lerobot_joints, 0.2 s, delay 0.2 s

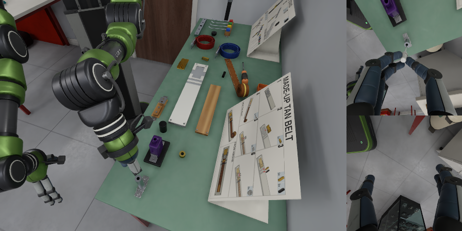R joints 2 47 29 -2 -116 -2, 635 -246 905, 0 0 -100, 100 0 0, 126, tips 0 -75 146, 12 74 147, -12 74 147. L joints -20 48 56 -23 -76 -140, 744 21 1075, -7 -3 -100, 93 35 -7, 2, tips 0 10 145, 12 -12 147, -12 -5 146. Torso joints 736. Base. Camera 957 72 1507, -58 20 -79, 33 94 -1
{"right_j1.pos": 2.3, "right_j2.pos": 47.0, "right_j3.pos": 29.1, "right_j4.pos": -1.6, "right_j5.pos": -116.0, "right_j6.pos": -2.4, "right_grip.pos": 100, "right_thumb_x.pos": 0.0, "right_thumb_y.pos": -74.8, "right_thumb_z.pos": 145.6, "right_index_x.pos": 11.5, "right_index_y.pos": 73.6, "right_index_z.pos": 146.7, "right_middle_x.pos": -11.5, "right_middle_y.pos": 73.6, "right_middle_z.pos": 146.7, "left_j1.pos": -19.6, "left_j2.pos": 48.2, "left_j3.pos": 56.2, "left_j4.pos": -22.8, "left_j5.pos": -76.4, "left_j6.pos": -139.8, "left_grip.pos": 1, "left_thumb_x.pos": 0.0, "left_thumb_y.pos": 10.1, "left_thumb_z.pos": 145.2, "left_index_x.pos": 11.5, "left_index_y.pos": -12.3, "left_index_z.pos": 147.1, "left_middle_x.pos": -11.5, "left_middle_y.pos": -5.3, "left_middle_z.pos": 145.7, "t1.pos": 736.4, "forward.pos": 0.0, "left.pos": 0.0, "turn_left.pos": 0.0}

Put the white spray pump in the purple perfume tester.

{"right_j1.pos": 2.3, "right_j2.pos": 46.9, "right_j3.pos": 29.3, "right_j4.pos": -1.6, "right_j5.pos": -116.1, "right_j6.pos": -2.4, "right_grip.pos": 100, "right_thumb_x.pos": 0.0, "right_thumb_y.pos": -74.8, "right_thumb_z.pos": 145.6, "right_index_x.pos": 11.5, "right_index_y.pos": 73.6, "right_index_z.pos": 146.8, "right_middle_x.pos": -11.5, "right_middle_y.pos": 73.6, "right_middle_z.pos": 146.8, "left_j1.pos": -16.4, "left_j2.pos": 34.4, "left_j3.pos": 83.1, "left_j4.pos": -19.6, "left_j5.pos": -87.5, "left_j6.pos": -148.3, "left_grip.pos": 0, "left_thumb_x.pos": 0.0, "left_thumb_y.pos": 7.9, "left_thumb_z.pos": 144.3, "left_index_x.pos": 11.5, "left_index_y.pos": -7.3, "left_index_z.pos": 145.5, "left_middle_x.pos": -11.5, "left_middle_y.pos": -5.8, "left_middle_z.pos": 145.6, "t1.pos": 736.4, "forward.pos": 0.0, "left.pos": 0.1, "turn_left.pos": 0.0}
